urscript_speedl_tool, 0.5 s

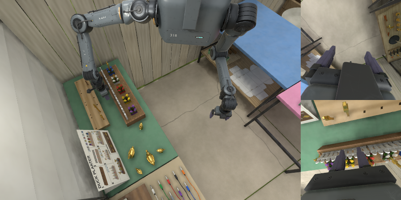R -403 1115 624, 2 100 0, -49 1 87, 36. L 414 1139 444, 0 100 0, -98 0 18, 94. Base. Camera 2117, -5 89 46, 100 6 0

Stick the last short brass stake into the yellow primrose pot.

speedl(in_tool([0.183, -0.118, 0.035, 0.00, 0.03, 0.00]), a=5) # right
rq_move(156) # right
speedl(in_tool([0.000, 0.000, 0.000, 0.00, 0.00, 0.00]), a=5) # left
rq_move(0) # left
set_base([0.000, 0.000, 0.000])
